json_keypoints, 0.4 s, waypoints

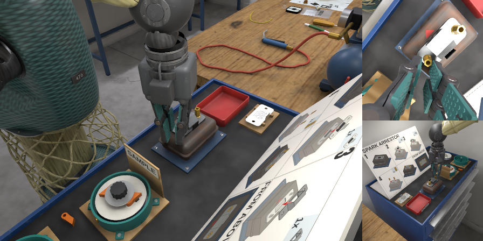R 695 -205 89, 1 1 -100, 98 22 1, 15. Camera 894 -516 438, -38 64 -67, 88 47 -5
{"arm": {"points": [694.3, -205.6, 209.0, 677.9, -208.8, 88.9, 711.9, -201.1, 89.1]}}

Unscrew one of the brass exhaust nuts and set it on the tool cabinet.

{"arm": {"points": [676.5, -199.9, 210.7, 664.0, -189.2, 90.6, 691.2, -210.2, 90.8]}}
